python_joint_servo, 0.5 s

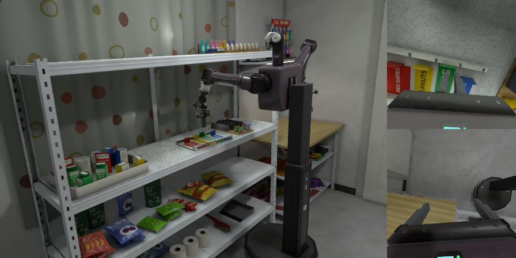R joints 9 137 -76 119 -37 14 78, 72 -591 125, -29 -9 -95, -20 98 -4, 110. L joints 101 23 -121 75 -65 16 145, 573 154 94, 2 -1 -100, 2 -100 1, 13. Torso joints 937. Base. Camera -865 1712 633, 68 -69 -26, -72 -69 -5
right.servo_j([0.156, 2.383, -1.319, 2.076, -0.646, 0.245, 1.362])
right.gripper.move(0.110)
left.servo_j([1.761, 0.400, -2.114, 1.317, -1.131, 0.274, 2.528])
left.gripper.move(0.013)
torso.move(0.937)
base.move(0.000, 0.000, 0.000)

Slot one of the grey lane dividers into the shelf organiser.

right.servo_j([0.158, 2.390, -1.319, 2.086, -0.647, 0.242, 1.366])
left.servo_j([1.761, 0.406, -2.115, 1.320, -1.128, 0.274, 2.525])
base.move(0.008, -0.114, -0.061)
